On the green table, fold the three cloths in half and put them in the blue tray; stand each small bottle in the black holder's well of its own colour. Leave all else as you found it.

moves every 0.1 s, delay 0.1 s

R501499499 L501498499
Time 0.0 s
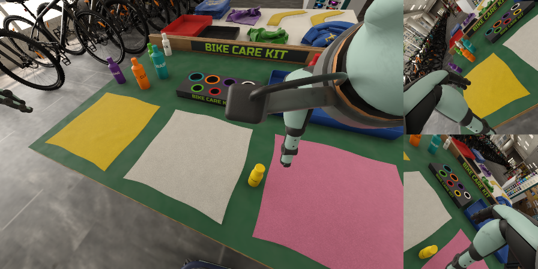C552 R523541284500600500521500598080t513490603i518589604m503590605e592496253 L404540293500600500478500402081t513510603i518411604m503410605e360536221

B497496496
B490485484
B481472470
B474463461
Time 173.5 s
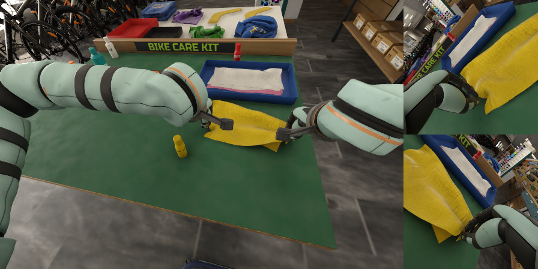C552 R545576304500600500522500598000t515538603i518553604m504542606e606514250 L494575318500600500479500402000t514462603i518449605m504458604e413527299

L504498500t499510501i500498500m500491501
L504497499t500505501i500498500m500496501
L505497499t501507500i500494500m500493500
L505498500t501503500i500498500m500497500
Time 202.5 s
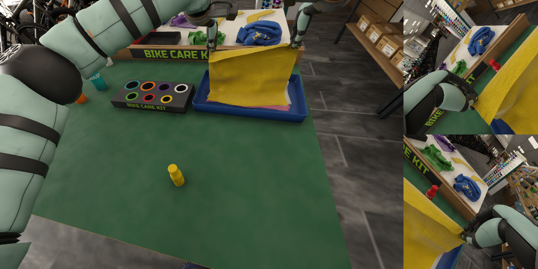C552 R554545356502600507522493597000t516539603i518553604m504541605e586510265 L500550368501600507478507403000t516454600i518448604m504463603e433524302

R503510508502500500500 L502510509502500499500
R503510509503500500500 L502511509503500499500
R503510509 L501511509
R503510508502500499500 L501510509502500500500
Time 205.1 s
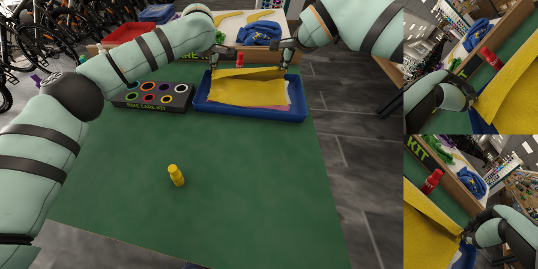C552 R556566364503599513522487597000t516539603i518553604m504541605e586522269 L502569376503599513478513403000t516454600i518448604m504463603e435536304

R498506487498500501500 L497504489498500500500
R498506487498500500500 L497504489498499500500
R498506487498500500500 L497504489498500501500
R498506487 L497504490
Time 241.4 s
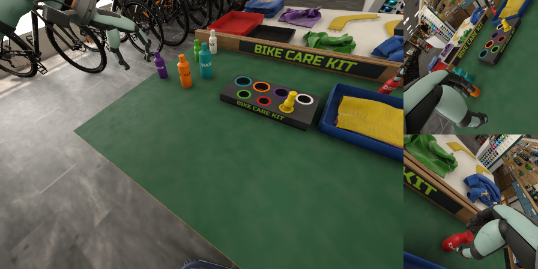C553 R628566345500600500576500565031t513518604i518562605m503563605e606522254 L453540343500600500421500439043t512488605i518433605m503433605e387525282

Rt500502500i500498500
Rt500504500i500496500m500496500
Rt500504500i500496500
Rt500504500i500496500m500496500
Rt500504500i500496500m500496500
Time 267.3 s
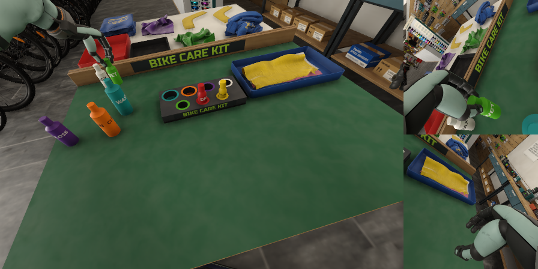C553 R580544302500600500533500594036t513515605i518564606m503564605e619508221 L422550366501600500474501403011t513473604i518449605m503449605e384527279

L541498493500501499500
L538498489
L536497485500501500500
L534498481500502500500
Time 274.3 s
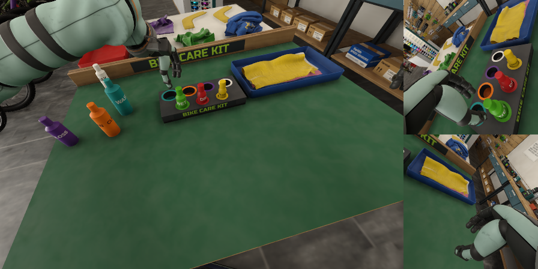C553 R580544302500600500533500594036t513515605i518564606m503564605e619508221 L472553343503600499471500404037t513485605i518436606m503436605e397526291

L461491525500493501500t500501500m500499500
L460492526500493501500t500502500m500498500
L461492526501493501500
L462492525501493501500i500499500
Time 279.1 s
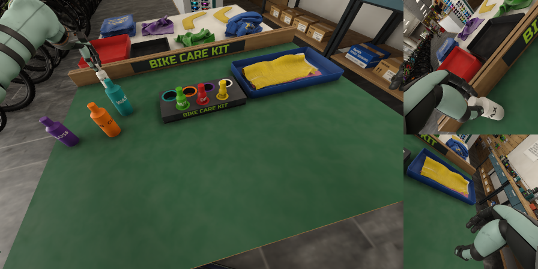C553 R580544302500600500533500594036t513515605i518564606m503564605e619508221 L395562385500600501514501401015t513475604i518447605m503449605e393532289

Lt500497499i500501499m500501499
Lt501490497i500504498m500503498
Lt501484495i500507497m500505498
Lt501484495i499508497m501505498
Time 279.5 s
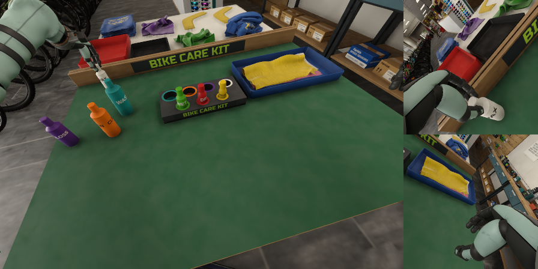C553 R580544302500600500533500594036t513515605i518564606m503564605e619508221 L395562385500600501514501401013t513475604i518449605m503450605e394532289

Lm501506498
Lt501487496
hold
Lt501486496
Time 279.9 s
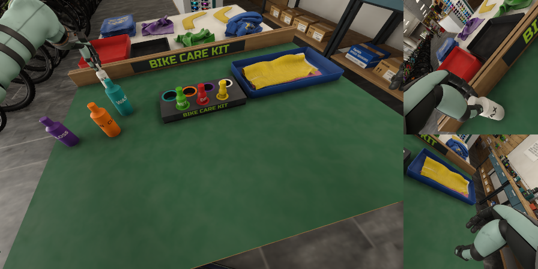C553 R580544302500600500533500594036t513515605i518564606m503564605e619508221 L395562385500600501514501401012t513473604i517449605m504450605e393532289

hold
hold
hold
hold
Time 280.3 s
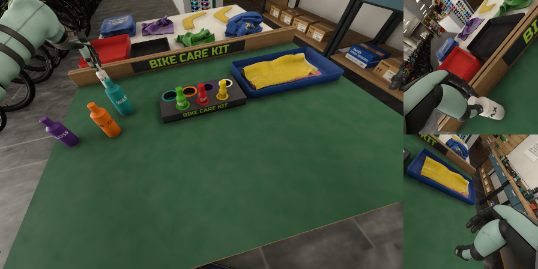C553 R580544302500600500533500594036t513515605i518564606m503564605e619508221 L395562385500600501514501401012t513473604i517449605m504450605e393532289

L501498498
hold
L501498498
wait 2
L500495498
L500491498
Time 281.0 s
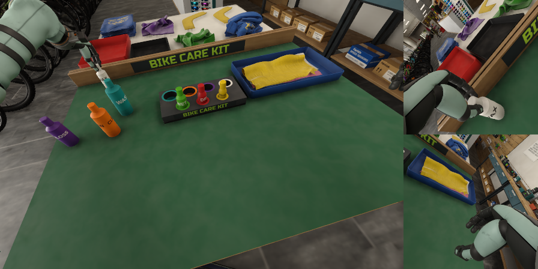C553 R580544302500600500533500594036t513515605i518564606m503564605e619508221 L395562385500600501514501401012t513473604i517449605m504450605e393532289

L501485498
L502480498
L502476498
L505474498500501500500
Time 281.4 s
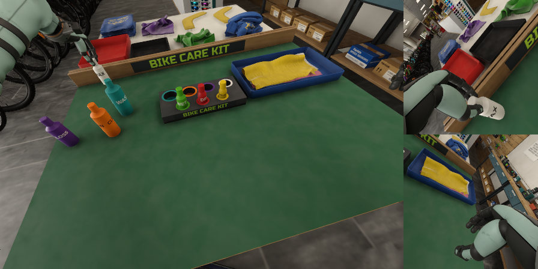C553 R580544302500600500533500594036t513515605i518564606m503564605e619508221 L396556385500600501514501401012t513473604i517449605m504450605e395530289

L518478497500503500500
L531485495500505500500
L538492495500505500500
L542496495500506500500
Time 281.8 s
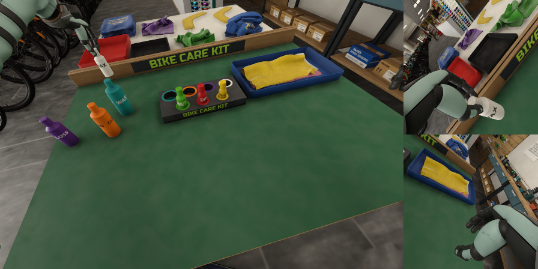C553 R580544302500600500533500594036t513515605i518564606m503564605e619508221 L405548384500600500509500400012t513473604i517449605m504450605e397527290

L543497495500506500500
L543497494500506500500e510498506
L543497494500507500500
L542497495500507499500
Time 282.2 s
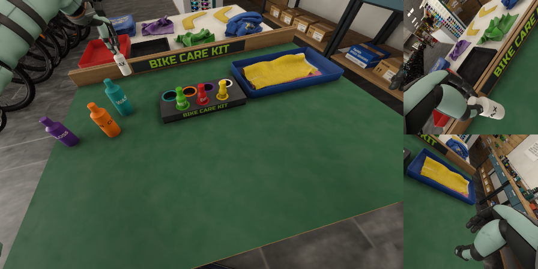C553 R580544302500600500533500594036t513515605i518564606m503564605e619508221 L424548382499600501500501400012t513473604i517449605m504450605e399527292

L542498495500506499500
L543498495500506500500
L543498495499506500500
L542498495499506499500
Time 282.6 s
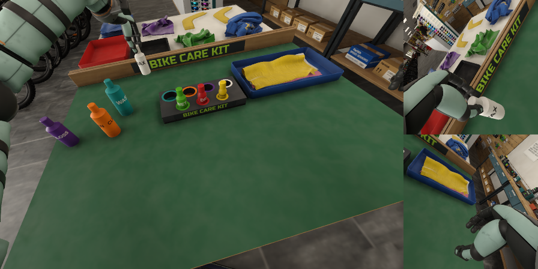C552 R580544302500600500533500594036t513515605i518564606m503564605e619508221 L442548381500600500491500400012t513473604i517449605m504450605e405527295

L542497495500507499500
L542497495500507500500
L541497494500506500500
L541497494500506500500
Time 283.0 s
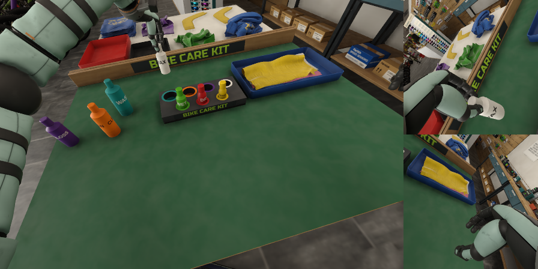C552 R580544302500600500533500594036t513515605i518564606m503564605e619508221 L461548379500600499481499402012t513473604i517449605m504450605e413527299

L541498493500506500500
L540498491501506499500e523498506
L538498489501506499500
L536498488500506500500
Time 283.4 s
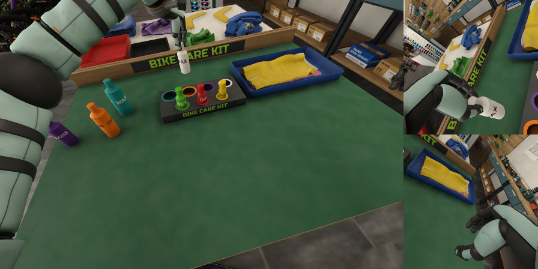C553 R580544302500600500533500594036t513515605i518564606m503564605e619508221 L479547376500600500472500404012t513473604i517449605m504450605e423526301

L536498488500506500500
L535498487500505500500
L535498486500505499500
L535498486500506499500
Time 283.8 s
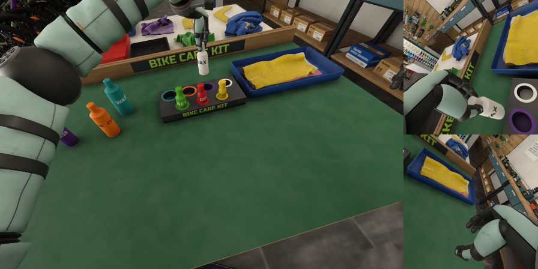C553 R580544302500600500533500594036t513515605i518564606m503564605e619508221 L495547371499600500464500407012t513473604i517449605m504450605e432525302

L535499486500506500500
L532501487500505500500
L521505491500503500500
L509509495
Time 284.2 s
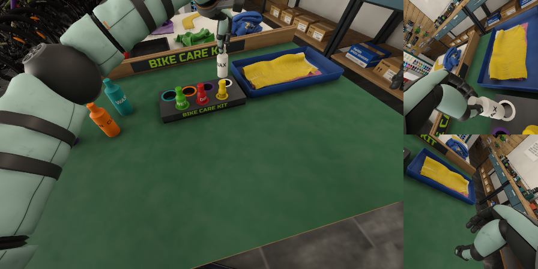C553 R580544302500600500533500594036t513515605i518564606m503564605e619508221 L510548366499600500457499410012t513473604i517449605m504450605e441525303

L502508497500501499500
L499504498
L498501499
hold
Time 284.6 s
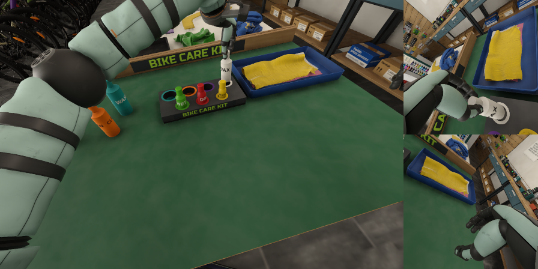C553 R580544302500600500533500594036t513515605i518564606m503564605e619508221 L511551365500600499456500410012t513473604i517449605m504450605e442527303

hold
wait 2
L498498499
L497498499
hold
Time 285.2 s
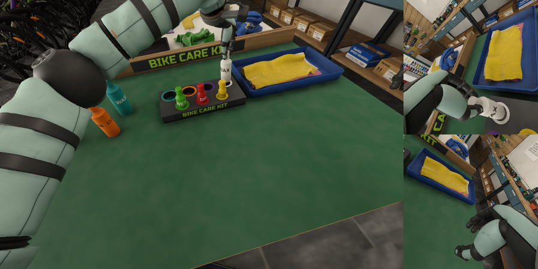C553 R580544302500600500533500594036t513515605i518564606m503564605e619508221 L511552366500600499456499410012t513473604i517449605m504450605e442527303

hold
hold
L500500499500500501500
L500501499500500502500
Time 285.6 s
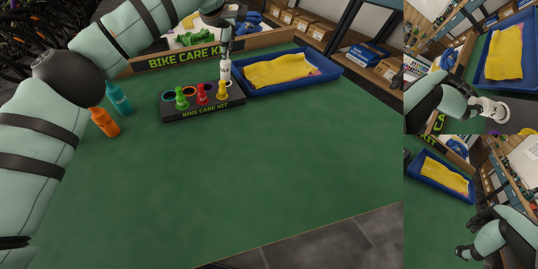C553 R580544302500600500533500594036t513515605i518564606m503564605e619508221 L511552366500600499456499410012t513473604i517449605m504450605e441527303

L500501499
L500501499
L499502499
L498503499
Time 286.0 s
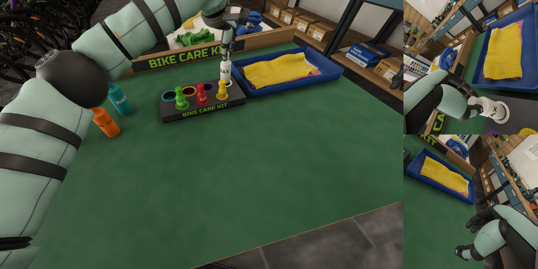C553 R580544302500600500533500594036t513515605i518564606m503564605e619508221 L511553366498600499456499410012t513473604i517449605m504450605e443528303

L498503498
L499503498
L499504499
L499505499
